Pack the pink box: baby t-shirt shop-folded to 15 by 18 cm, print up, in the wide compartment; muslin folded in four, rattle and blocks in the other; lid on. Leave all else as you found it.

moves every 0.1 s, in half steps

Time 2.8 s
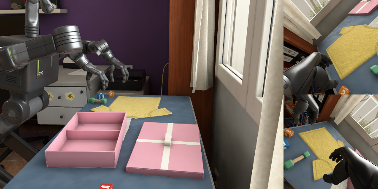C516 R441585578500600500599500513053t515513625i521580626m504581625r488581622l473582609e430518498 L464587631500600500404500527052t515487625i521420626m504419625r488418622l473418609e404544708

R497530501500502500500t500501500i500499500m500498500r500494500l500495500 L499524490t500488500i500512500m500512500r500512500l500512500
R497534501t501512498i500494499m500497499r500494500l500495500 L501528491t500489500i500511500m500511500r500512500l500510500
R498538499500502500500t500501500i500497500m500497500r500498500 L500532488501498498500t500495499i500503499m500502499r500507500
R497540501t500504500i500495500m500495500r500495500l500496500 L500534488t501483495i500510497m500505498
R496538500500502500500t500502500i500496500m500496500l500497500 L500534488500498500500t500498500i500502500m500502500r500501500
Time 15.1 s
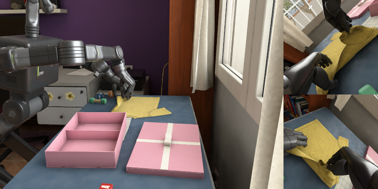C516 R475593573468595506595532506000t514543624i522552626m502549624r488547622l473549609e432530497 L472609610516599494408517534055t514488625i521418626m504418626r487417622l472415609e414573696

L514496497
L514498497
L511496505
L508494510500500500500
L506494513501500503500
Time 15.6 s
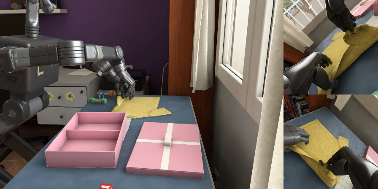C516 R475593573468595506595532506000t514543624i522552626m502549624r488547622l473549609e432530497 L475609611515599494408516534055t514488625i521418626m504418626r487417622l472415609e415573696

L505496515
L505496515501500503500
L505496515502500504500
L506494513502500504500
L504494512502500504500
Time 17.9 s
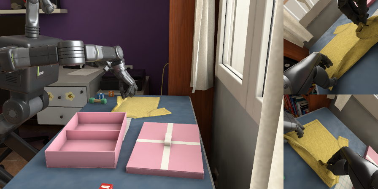C516 R475593573468595506595532506000t514543624i522552626m502549624r488547622l473549609e432530497 L478607621502600499406502534039t515481625i521428626m504426626r487425622l472422609e415566699

L494494501t500496500i500507500m500506500r500505500l500504500
L496494500501500503500t500496500i500507500m500506500r500505500l500504500
L496494500500500504500t500495500i500507500m500506500r500505500l500505500
L497496501501498506500t500495500i500507500m500506500r500505500l500505500
L496496502t500495500i500507500m500506500r500505500l500505500
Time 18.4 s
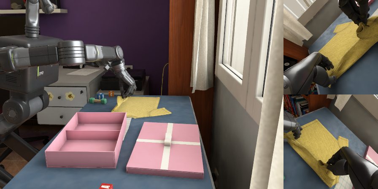C516 R475593573468595506595532506000t514543624i522552626m502549624r488547622l473549609e432530497 L477606622498600500406498533022t515474625i521438626m504436626r487433622l472430609e416565698

L494496501502500504500t500495500i500508500m500506500r500505500l500505500
Lt500495500i500508500m500506500r500505500l500505500
L496494500501498503500t500495500i500508499m500506500r500505500l500505500
L496494500502498504500t500494499i500508498m500506499r500505500l500506500
L496494500t500494499i500507498m500506499r500505500l500506500
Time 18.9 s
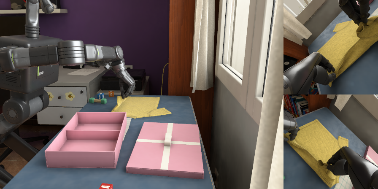C516 R475593573468595506595532506000t514543624i522552626m502549624r488547622l473549609e432530497 L476605622495600502406495532003t515467624i521451625m504445625r487441622l472438609e417565698

L496496500501500503500t500495500m500506500r500505500l501506500
L494496501501498503500t500496500r500505500l501506500
Lt500495500m500505500r500506500l500506500
L498496499502500501500t500493499r500506500l500506500
Li500503499m500503500r500506500l500506500
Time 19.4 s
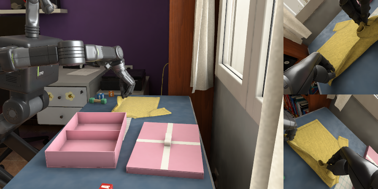C516 R475593573468595506595532506000t514543624i522552626m502549624r488547622l473549609e432530497 L476605622493600502405493532000t515464625i521450625m503452626r487449622l472448610e417565697

Lt500496499i500501500
Lt502481493i499510496m501505497
Lt504466484i498518491m502510494
Lt506457476i497524488m502512493r500501500
hold
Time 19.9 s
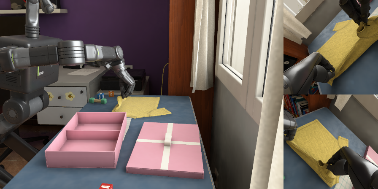C516 R475593573468595506595532506000t514543624i522552626m502549624r488547622l473549609e432530497 L476605622493600502405493532000t514461624i521451625m503453625r487453622l472451610e417566697

hold
Lt507459476
hold
hold
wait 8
R507502497501502503500 L504498498501500506500
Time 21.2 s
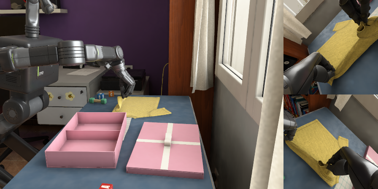C516 R475593573468594506595532506000t514543624i522552626m502549624r488547622l473549609e432530497 L476605622493600503406492532000t513461624i521452625m503452626r487453622l472451610e417566697

R518506495501502506500 L511496497501502510500
R522510495500500507500 L514494497500502514500
R519512496500500507500 L513494499500502514500
R518512495501500506500 L513494499503500514500
R518512495501502506500 L513494499503500514500
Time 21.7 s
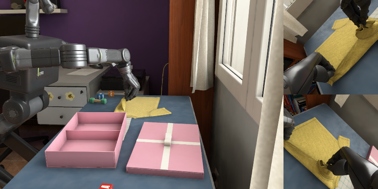C516 R481597572462592507592538506000t514543624i522552626m502549624r488547622l473549609e433533500 L479604622480598504408480533000t513458623i521452625m502451626r487453622l472451610e423567693

R515512495501502506500 L512498496501502513500
R514514497501500506500 L512500496501502513500t508463478m503514492
R512516496501500506500 L512502496501502513500t508462478i497522488
R512518496501502506500 L512502496501502513500
R509518496500502504500 L512502496503500511500
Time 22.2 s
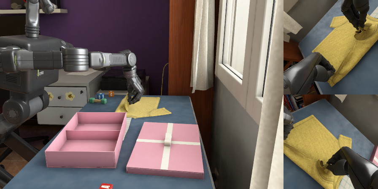C516 R485602571457590508590543505000t514543624i522552626m502549624r488547622l473549609e434537503 L482605621468595505411468534000t513456623i521452625m503450627r487453622l472451610e428569688

R507518497501500506500 L511502497503500511500
R507518497501500506500 L511506497501502513500
R505518496501502506500 L511508497501502513500
R501518498501502506500 L511510497503502514500
R501518498501500506500 L509508496501502513500
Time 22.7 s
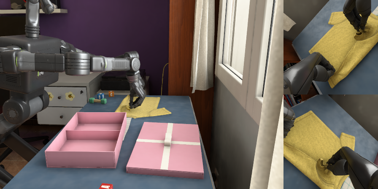C516 R486607571452587509588548505000t514544624i522552626m502549624r488547622l473549609e435541506 L485608621457590508416457535000t513456623i521452625m503450627r487453622l472451610e433571683

R501510498 L504506498502502508500
hold
hold
L498496499
hold
R496498500
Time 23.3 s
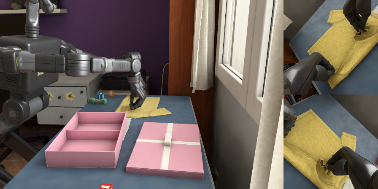C516 R486608571451587509587549505000t514544624i522552626m502549624r488547622l473549609e435542507 L486608621455589508418455535000t513456623i521452625m503450627r487453622l472451610e434571681

R491498499
R488498500
R487498501
R487498501
R487498501
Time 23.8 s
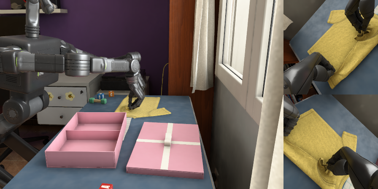C516 R484608572451587509587549505000t514544624i522552626m502549624r488547622l473549609e435542506 L486608621455589508418455535000t513456623i521452625m503450627r487453622l472451610e434571681

R488498500
R493498500
hold
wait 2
R497496498t506536479i497476488m503492495r500502500l499502500 L498496499t507467482i497519490m502513493r500498500l500498500
R497494498t503516492i498492496m501503499r499511501l497509501 L498494499t504486493i499504497m501499497r499489501l498490501
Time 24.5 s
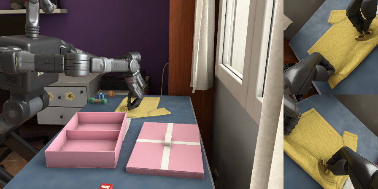C516 R483608572451587509587549505000t514544624i522553626m503549625r488548622l473549609e435542505 L486608621455589508418455535000t513456623i521452625m503449627r487453622l472451609e434571681

R498494499t501487500i499512500m501514501r499521501l498519501 L498492499t503512501i501484501m501484499r499479501l499478501
R498494499t501475501i499516499m500518501r500522501l501525500 Lt502526502i500474501m501480500r500477501l499479500
R498494499t502472501i500521499m501517500r501513499 L498494499t504529502i499479500m501485498r501486499l502484499
R498492499t500483500i500514499m500514500r501509498l502508499 L499494497t501518500i499486499m501489499r501491499
Rt500495500i500506500m500507500l501503499 L499492497t500505499i499495499m501495499l501495499
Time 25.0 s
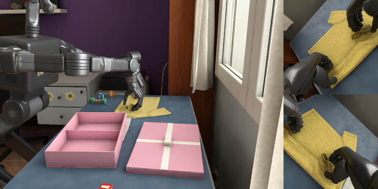C516 R483607572451587509587549505039t515519624i521574625m504571625r488572622l472576610e435541505 L486607621455589508418455535039t515482624i521428625m504428625r487428622l472425610e435571681

R498494499r500503500 L498494499t500499500i500498500
R497494501t500501500 L498494499
R497492501 L498494499
L498494499
R497492498 L498492499
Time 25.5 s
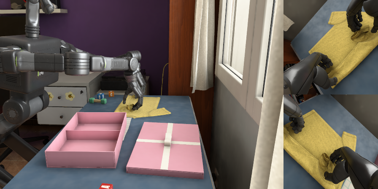C516 R483606572451587509587549505041t515519624i521575626m504574625r488575622l473577609e435541505 L486606621455589508418455535040t515481624i521426625m504425625r487425622l472423609e435571681

R499486497499500494500 L501486498499498494500
R502478497499498490500 L502480497499498490500
R502476497499498487500 L501476498499498490500
R502474497500498488500 L501476498499498490500
R504474498499496487500 L504476498500496488500
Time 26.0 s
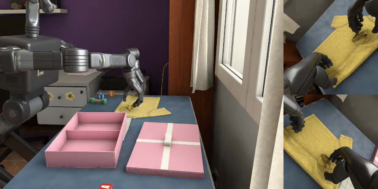C516 R484601572458590508591542506041t515519624i521575626m504574625r488575622l473577609e434537503 L487602621461592507414461534040t515481624i521426625m504425625r487425622l472423609e435569682

R503474499499496487500 L504476498499496487500
R506474499500496486500e497476493 L505472496499498487500
R507470497501496484500 L505470496498498485500
R508470495501494484500 L507468497498496485500
R508470495498494485500 L507470497498496485500
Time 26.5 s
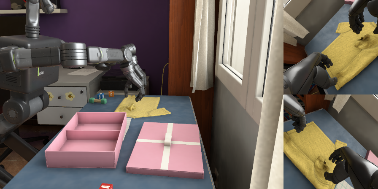C516 R487595571470595506595529510041t515519624i521575626m504574625r488575622l473577609e433532500 L490595620473596505409473532040t515481624i521426625m504425625r487425622l472423609e434568684

R507470497498494485500 L508470495498496485500
R507470497500494486500 L507472497498498485500
R502480497501496491500 L504480498499498490500
hold
hold
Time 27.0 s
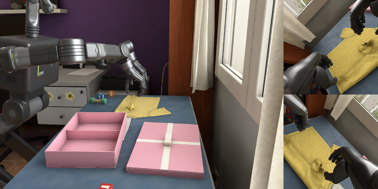C516 R488590571479598504597520513041t515519624i521575626m504574625r488575622l473577609e432528498 L492590619483598503406483530040t515481624i521426625m504425625r487425622l472423609e433566685

hold
R497498501 L497498501
R496498502 L494498501 B501499500
R492498505 L492498505 B503498500
R489498507 L490498508 B505497500
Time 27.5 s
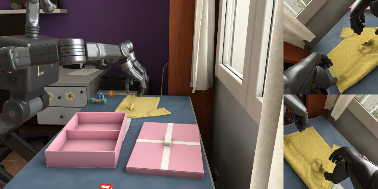C516 R488590571479598504597520513041t515519624i521575626m504574625r488575622l473577609e433528498 L492591620483598503406483530040t515481624i521426625m504425625r487425622l472423609e433566685

R487498509 L487498509e488490516 B507496500
R484498514 L483496513 B509494500
R480498516 L480496516 B510493500
R478498517 L479498518 B511492500
R479498518 L478498519 B512492500
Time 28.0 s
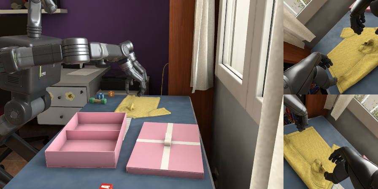C516 R488590571479598504597520513041t515519624i521575626m504574625r488575622l473577609e437528496 L492591620483598503406483530040t515481624i521426625m504425625r487425622l472423609e433564686

R477498521 L477496521 B514491500
R476498523 L477496521 B514491500
R477498521 L477498521 B513491500
R476498520 L476498520 B512492500
R477496518 L477496518 B512492500
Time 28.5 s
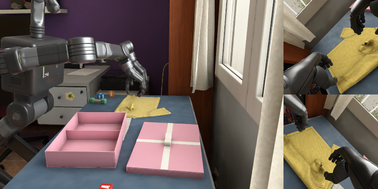C516 R489590571479598504597520513041t515519624i521575626m504574625r488575622l473577609e443527492 L492591620483598503406483530040t515481624i521426625m504425625r487425622l472423609e432560686

R479496518 L479496518 B511493500
R483498515 L484498514 B510494500
R485498512 L485498512 B508495500
R487496509 L487498509 B506496500
R492496505 L491496506 B504497500
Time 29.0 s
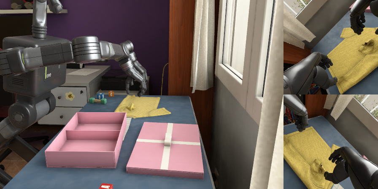C516 R489590571479598504597520513041t515519624i521575626m504574625r488575622l473577609e448526491 L492591619483598503406483530040t515481624i521426625m504425625r487425622l472423609e430557686

R493498503
hold
hold
hold
hold
